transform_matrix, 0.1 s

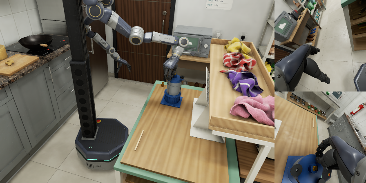R 558 -249 1028, 0 0 -100, -67 -74 0, 19, tips 13 29 124, 24 61 125, 6 65 125, -10 43 56, -22 41 51. L 191 289 797, 0 0 -100, -96 -29 0, 96, tips 15 12 123, 21 -106 124, 4 -106 125, -13 -107 122, -28 -104 102. Base. Camera 370 -1440 1655, -2 85 -53, 100 4 2
right matrix: 0.739 -0.674 -0.002 0.558 -0.674 -0.739 -0.004 -0.249 0.001 0.004 -1.000 1.028; gripper: 0.019; thumb: 0.013 0.029 0.124; index: 0.024 0.061 0.125; middle: 0.006 0.065 0.125; ring: -0.010 0.043 0.056; little: -0.022 0.041 0.051
left matrix: 0.295 -0.956 -0.001 0.191 -0.956 -0.295 -0.001 0.289 0.001 0.001 -1.000 0.797; gripper: 0.096; thumb: 0.015 0.012 0.123; index: 0.021 -0.106 0.124; middle: 0.004 -0.106 0.125; ring: -0.013 -0.107 0.122; little: -0.028 -0.104 0.102
base: 0.000 0.000 0.000

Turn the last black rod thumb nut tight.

right matrix: 0.795 -0.607 0.004 0.556 -0.607 -0.795 0.002 -0.248 0.001 -0.004 -1.000 1.029; gripper: 0.021; thumb: 0.013 0.027 0.124; index: 0.024 0.063 0.125; middle: 0.006 0.067 0.125; ring: -0.010 0.042 0.056; little: -0.022 0.042 0.052
left matrix: 0.295 -0.956 0.000 0.191 -0.956 -0.295 -0.002 0.289 0.002 0.000 -1.000 0.797
